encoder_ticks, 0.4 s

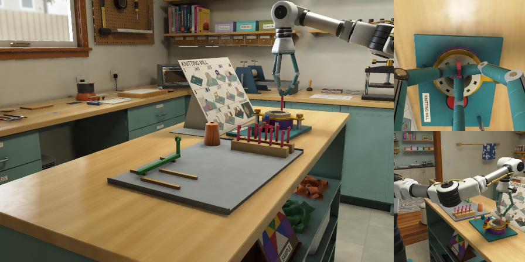R joints 103 74 -78 65 -98 109 31, 518 -599 140, -3 -1 -100, -75 67 2, 3, tips 0 -9 199, 7 4 199, -7 3 199. Torso joints 279. Camera 278 780 311, 39 -89 -23, -92 -39 -1
3218,2891,1160,2787,937,3292,2404,3,0,-9,199,7,4,199,-7,3,199,279

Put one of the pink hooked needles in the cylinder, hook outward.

3205,2896,1157,2794,942,3278,2407,0,0,-2,196,-1,0,196,1,-2,195,279
